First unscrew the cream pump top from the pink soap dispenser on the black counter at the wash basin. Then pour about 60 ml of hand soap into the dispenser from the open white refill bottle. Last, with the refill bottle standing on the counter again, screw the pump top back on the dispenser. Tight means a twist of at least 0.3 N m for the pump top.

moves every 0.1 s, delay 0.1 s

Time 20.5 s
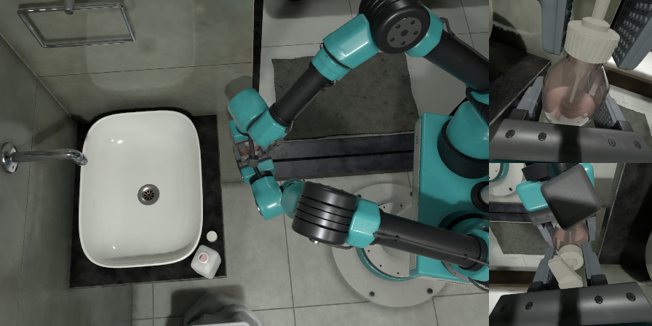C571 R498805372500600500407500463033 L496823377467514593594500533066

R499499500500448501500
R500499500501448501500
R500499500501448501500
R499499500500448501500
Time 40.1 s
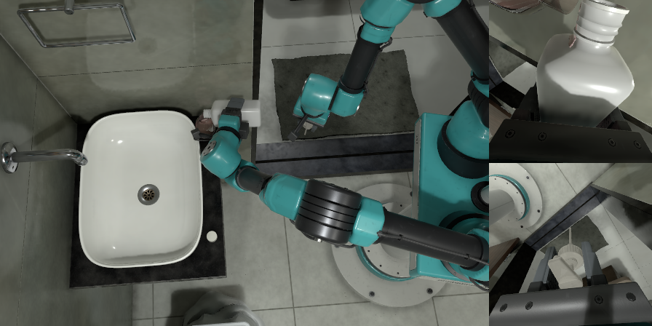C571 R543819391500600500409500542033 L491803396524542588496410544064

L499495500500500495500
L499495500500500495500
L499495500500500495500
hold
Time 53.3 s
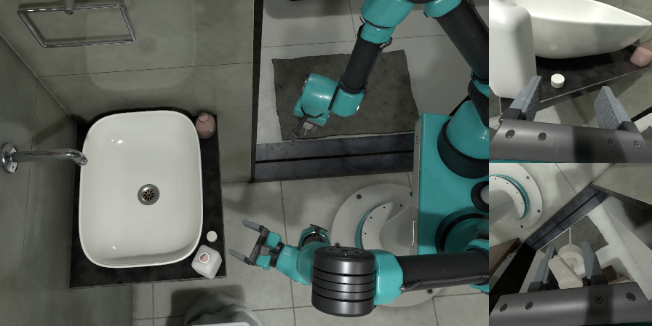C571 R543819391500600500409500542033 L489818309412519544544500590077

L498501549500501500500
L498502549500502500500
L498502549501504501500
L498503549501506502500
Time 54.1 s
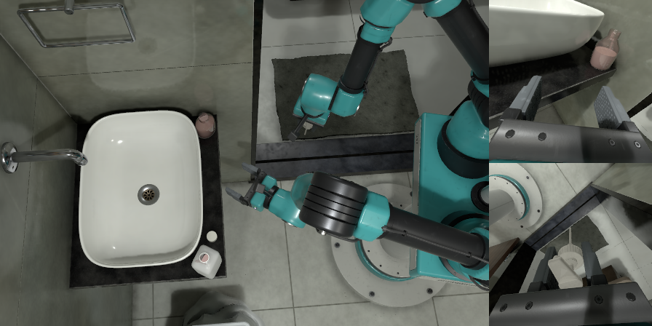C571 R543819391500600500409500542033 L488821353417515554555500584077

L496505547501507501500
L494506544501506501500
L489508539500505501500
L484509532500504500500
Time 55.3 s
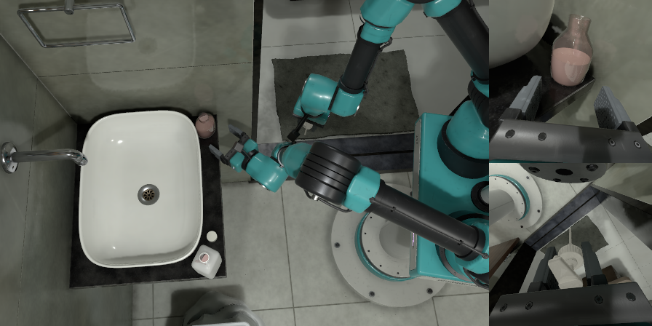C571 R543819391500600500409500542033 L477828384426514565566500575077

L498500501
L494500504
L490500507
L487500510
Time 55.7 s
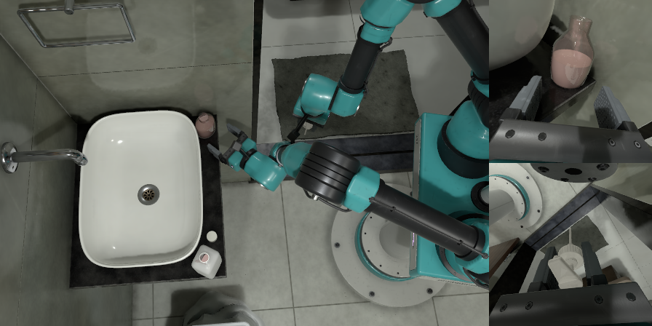C571 R543819391500600500409500542033 L475828386426514565566500575077

L484500511
L484500512
L485500511
L488500510
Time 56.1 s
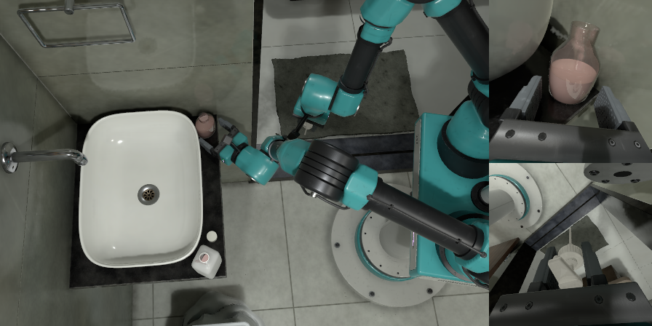C571 R543819391500600500409500542033 L468827391426514565566500575077

L489500508
L491499508
L492500507
L494500506
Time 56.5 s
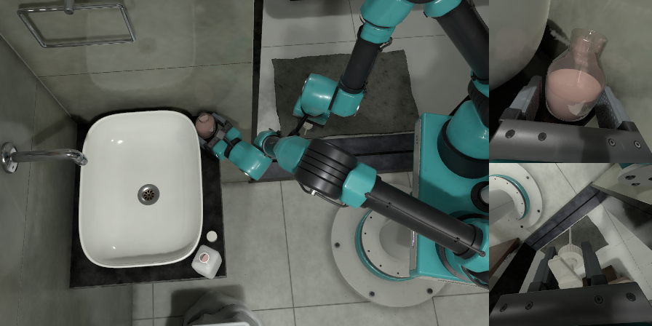C571 R543819391500600500409500542033 L464827394426514565566500575077

L496501504
L497500502
L499500501
hold
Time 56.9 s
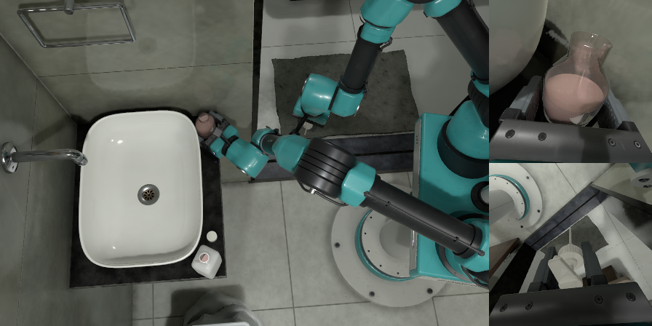C571 R543819391500600500409500542033 L462828396426514565566500575077

hold
hold
L500500500500500500496
hold
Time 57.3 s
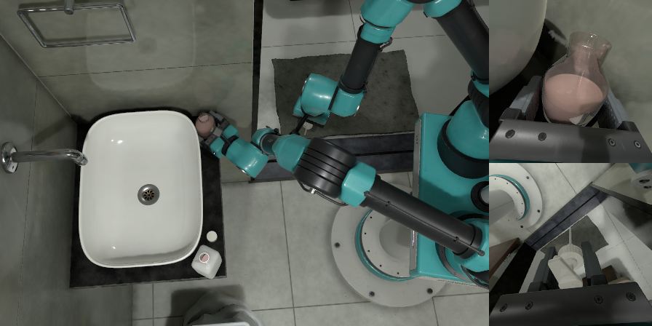C571 R543819391500600500409500542033 L462828396426514565566500575076

L500500500500500500496
hold
L500500500500500500496
hold
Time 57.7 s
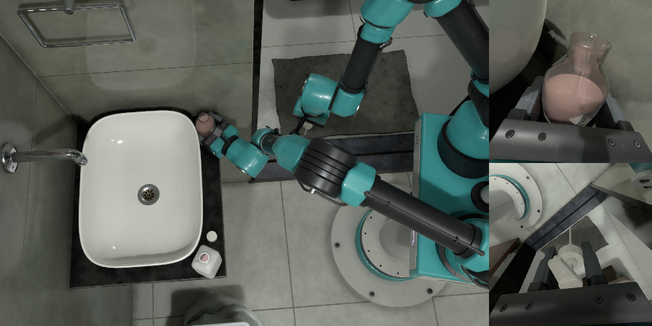C571 R543819391500600500409500542033 L462828396426514565566500575067

L500500500500500500496
hold
L500500500500500500496
hold
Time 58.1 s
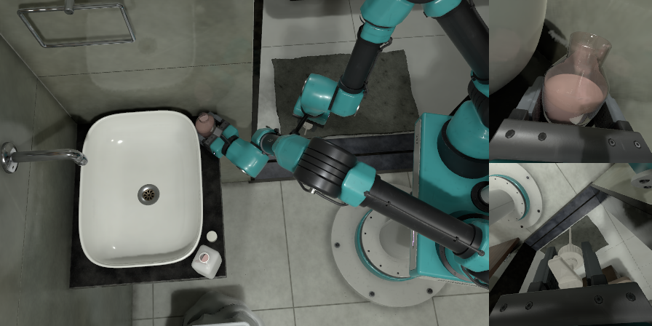C571 R543819391500600500409500542033 L462828396426514565566500575066

L500500500500500500505
hold
hold
L500497500
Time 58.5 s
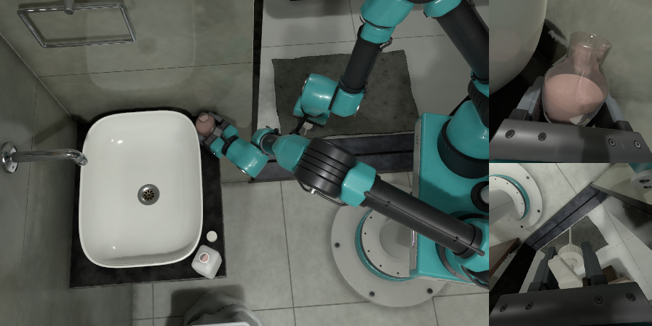C571 R543819391500600500409500542033 L462828396426514565566500575066

L501495500
L501491500
L502490500
L501490500
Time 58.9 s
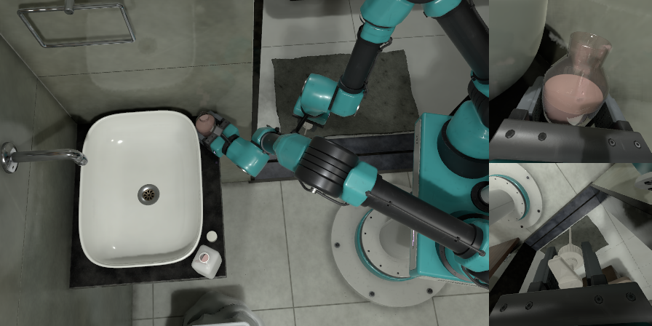C571 R543819391500600500409500542033 L462825396426514565566500575066

L501493500
L500496500
hold
hold
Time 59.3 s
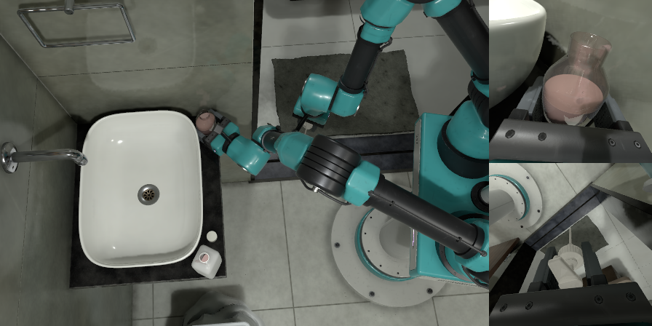C571 R543819391500600500409500542033 L463822396426514565566500575066

hold
hold
hold
hold
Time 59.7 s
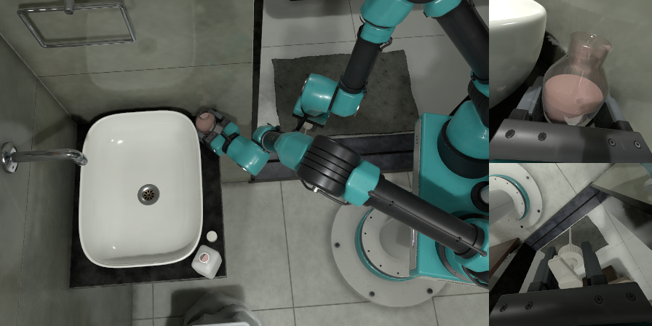C571 R543819391500600500409500542033 L463823396426514565566500575066

hold
hold
L501500500
L504500499
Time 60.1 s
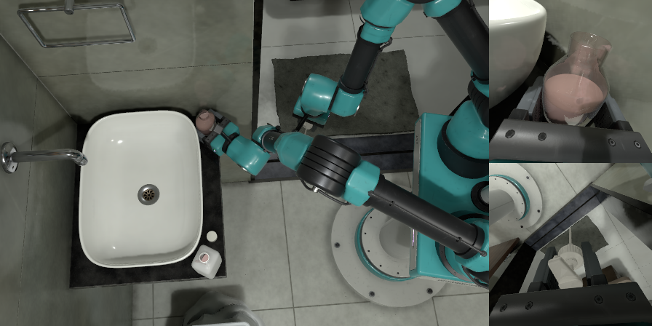C571 R543819391500600500409500542033 L463823396426514565566500575066

R500499500 L508499497
R498497499500498500500 L515499495500502500500
R496494498500496500500 L521499492500503500500
R493488496500493500500 L526500489500506500500
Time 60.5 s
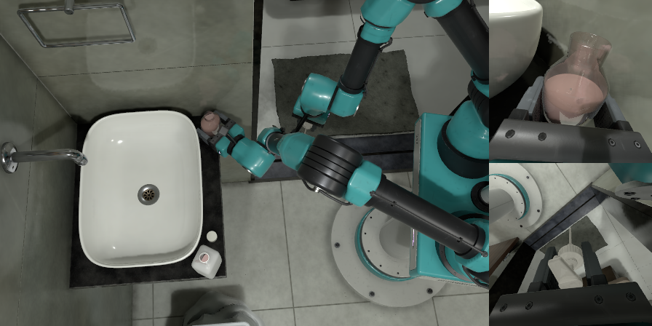C571 R542818391500600500408500540033 L468823394427514567567500574066

R490483493500490500500 L529500486501510500500
R487477491500486500500 L531500483501514500500
R485473490500483500500 L531499482500517500500
R484471489500482500500 L531499480500518500500
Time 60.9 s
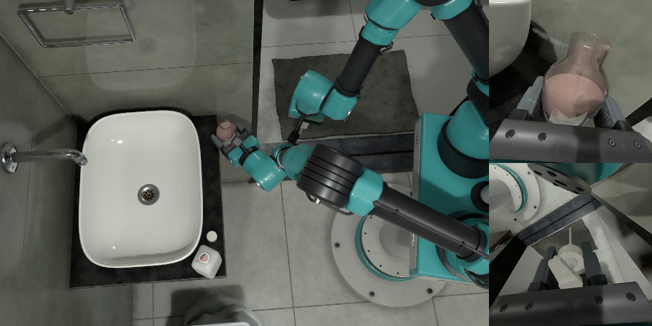C571 R538811388500600500404500527033 L479823389436514575576500565066

R484472489500482499500 L530500480500518500500
R484472490501483499500 L527500482501517500500
R484472490501483500500 L524500485501515500500
R484472489500482500500 L517500489500511501500
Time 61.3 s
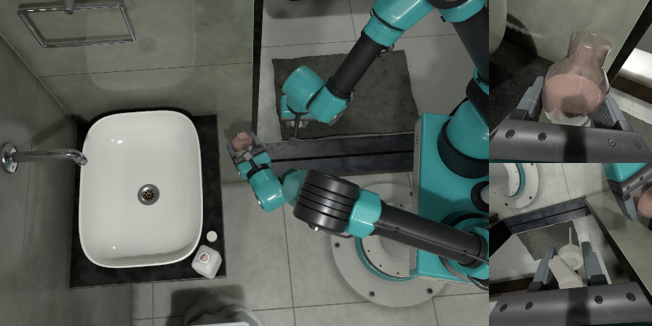C571 R531797383500600500400500497033 L493823379459514590591499541066

R483472489500482500500 L511500493500507501500
R483472490500482500500 L505500496500503500500
R484473490500482500500
R482476491500483500500
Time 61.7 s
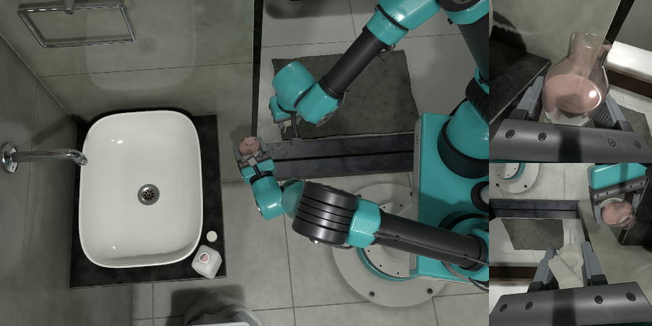C571 R523785379500600500404500470033 L497822377467514593594500533066

R480479491500483500500
R477486492500483500500
R474493493500483500500
R472498494500483500500
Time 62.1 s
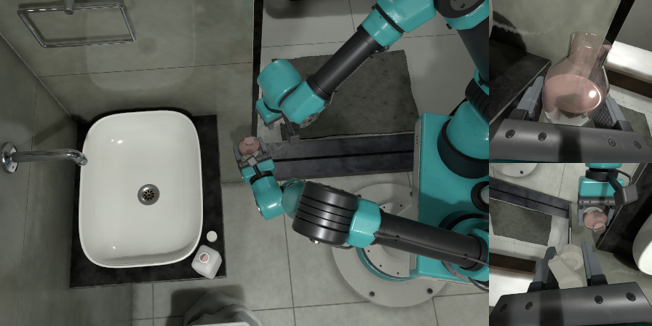C571 R514777375500600500415500447033 L497823377467514593594500534066

R471500495500483500500
R473502495500485500500
R478502496500487500500
R484501497500491501500
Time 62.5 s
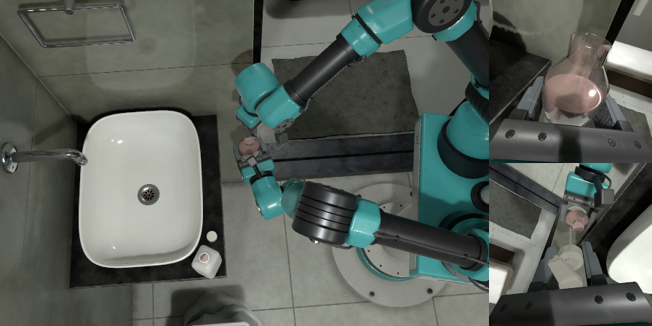C571 R502777373501600500431500428033 L497822377467514593594500534066

R490500498500495501500
R496500499500497500500
R498500500500499500500
hold
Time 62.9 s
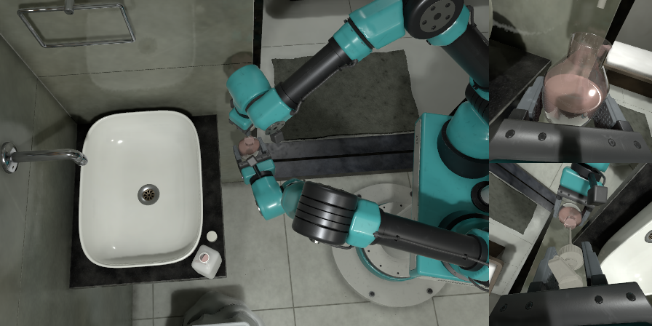C571 R498778372500600500436500423033 L497822377467514593594500534066

hold
R501502500500499500500
R501505500500496500500
R500511500500493500500 L500500500
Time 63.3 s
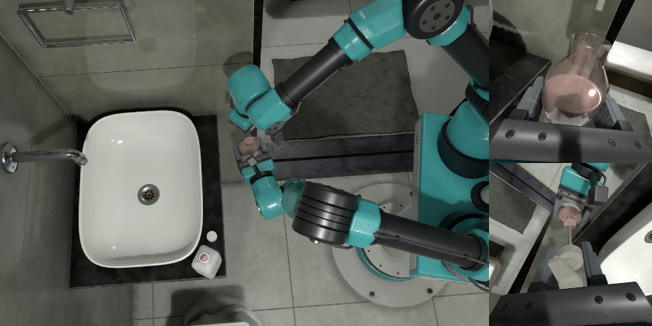C571 R498778372500600500437500422033 L497822377467514593594500534066

R499517500500490500500
R500524500500487500500
R500529500500485500500
R500532500500485500500
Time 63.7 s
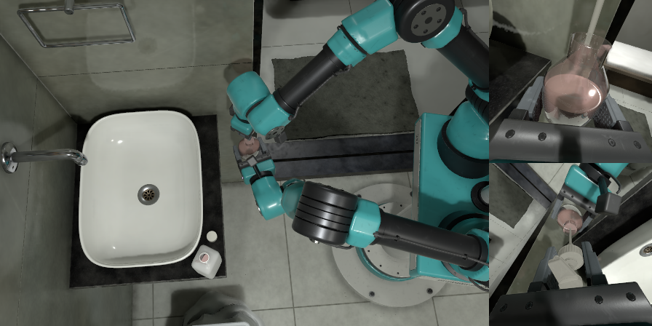C571 R498787372500600500451500413033 L497823377467514593594500534066

R500531500500487500500
R500527500500490500500
R500519500500493500500
R500512500
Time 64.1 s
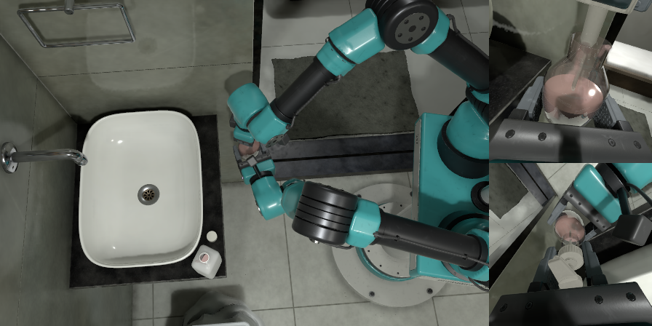C571 R498799372500600500468500405033 L497823377467514593594500534066

R500507500500496501500
R500503500500481500500
R500500500500465500500
R500499500500458500500
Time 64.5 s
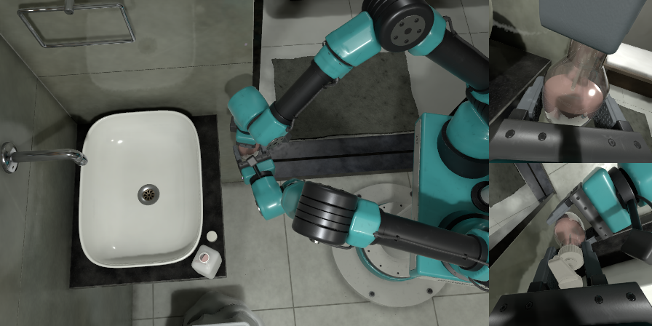C571 R498802372500600500489500401033 L496823377467514593594500534066

R500500500500461500500
R500503500500482500500
R500506500500506500500
R500506500500516500500
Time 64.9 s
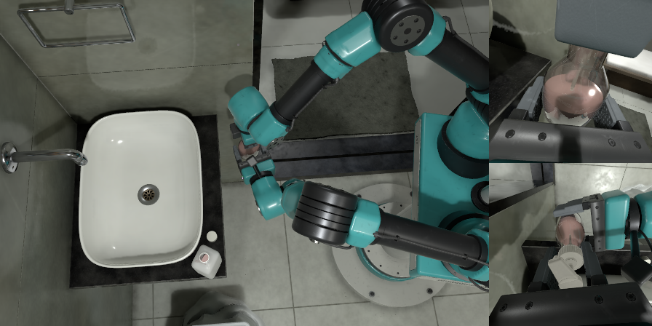C571 R498803372500600500527500404033 L497823377467514593594500534066

R500505500500518500500
R500506500500518500500
R500506500500517500500
R500506499500516500500
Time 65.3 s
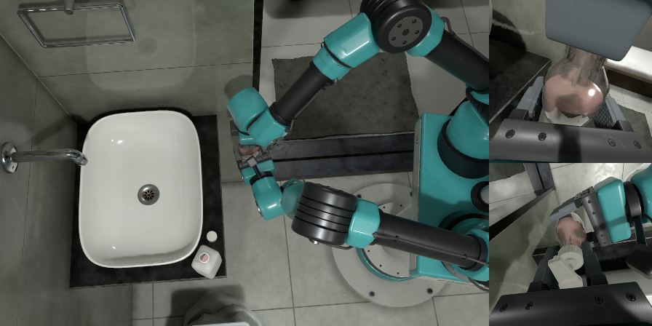C571 R498803372500600500502500400033 L497823377467514593594500533066

R500506499500514501500
R501506499499509501500
R501505499499504500500
hold
